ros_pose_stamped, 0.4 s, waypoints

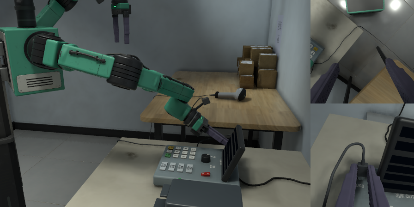R 592 -456 72, 55 -63 -55, -71 -70 9, 16. L 387 -54 422, 0 0 -100, 0 100 0, 80. Camera -109 -1101 513, 50 81 -30, 85 -53 -2
right_pose: {position: {x: 0.5921, y: -0.4563, z: 0.0717}, orientation: {x: 0.821, y: -0.317, z: 0.422, w: 0.218}}
right_gripper: {position: 0.0160}
left_pose: {position: {x: 0.3872, y: -0.0543, z: 0.4219}, orientation: {x: 0.001, y: -1.000, z: -0.001, w: 0.001}}
left_gripper: {position: 0.0800}

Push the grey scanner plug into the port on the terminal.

right_pose: {position: {x: 0.5929, y: -0.4559, z: 0.0685}, orientation: {x: 0.805, y: -0.318, z: 0.450, w: 0.220}}
right_gripper: {position: 0.0000}
left_pose: {position: {x: 0.3872, y: -0.0542, z: 0.4218}, orientation: {x: 0.000, y: -1.000, z: 0.000, w: 0.000}}
